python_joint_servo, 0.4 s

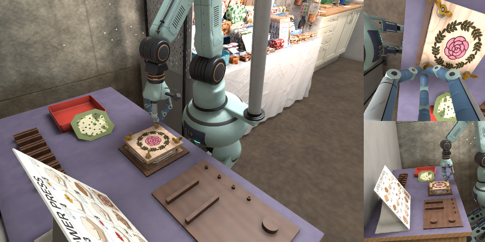R joints -8 -11 138 -3 42 27, 258 35 87, 1 -1 -100, 95 -30 1, 7, tips 0 -13 144, 10 6 144, -9 5 143. Torso joints 149. Base. Camera 690 650 560, -56 -62 -54, -75 66 1
arm.servo_j([-0.140, -0.201, 2.412, -0.051, 0.729, 0.477])
arm.gripper.move(0.007)
arm.move_thumb(0.000, -0.013, 0.144)
arm.move_index(0.010, 0.006, 0.144)
arm.move_middle(-0.009, 0.005, 0.143)
torso.move(0.149)
base.move(0.000, 0.000, 0.000)

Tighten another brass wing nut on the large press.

arm.servo_j([-0.133, -0.178, 2.385, -0.050, 0.734, -0.384])
arm.gripper.move(0.020)
arm.move_thumb(0.000, -0.018, 0.147)
arm.move_index(0.015, 0.009, 0.147)
arm.move_middle(-0.016, 0.009, 0.146)
